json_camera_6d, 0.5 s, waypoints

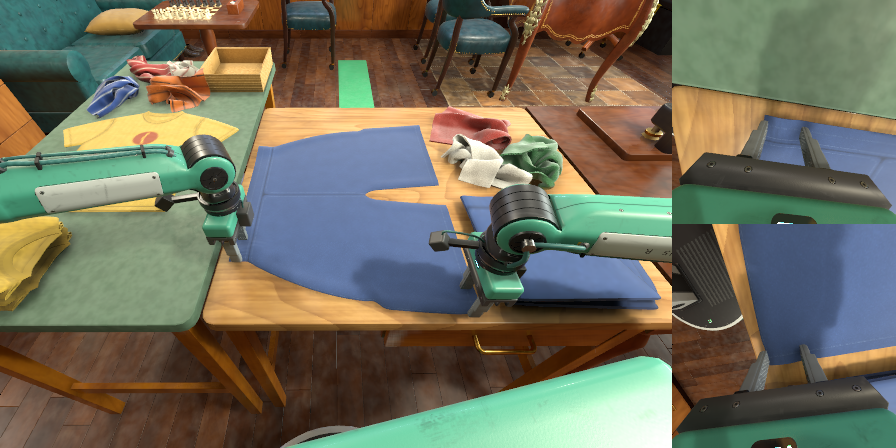R 245 133 559, 1 67 74, 1 -74 67, 46. L -200 45 637, 0 66 75, 1 -75 66, 47. Base. Head -12 48. Camera 1299, 0 -67 -75
{"right": {"position": [0.245, 0.133, 0.559], "rotation": [-1.000, -0.004, 0.015, 0.013, -0.744, 0.668], "gripper": 0.046}, "left": {"position": [-0.200, 0.045, 0.637], "rotation": [-1.000, -0.008, 0.005, 0.009, -0.749, 0.663], "gripper": 0.047}, "base": [0.000, 0.000, 0.000], "head": [-0.211, 0.839]}

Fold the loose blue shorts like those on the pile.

{"right": {"position": [0.245, 0.130, 0.565], "rotation": [-1.000, -0.004, 0.014, 0.013, -0.741, 0.671], "gripper": 0.026}, "left": {"position": [-0.201, 0.042, 0.643], "rotation": [-1.000, -0.004, 0.001, 0.004, -0.747, 0.665], "gripper": 0.025}, "base": [0.000, 0.000, 0.000], "head": [-0.210, 0.839]}
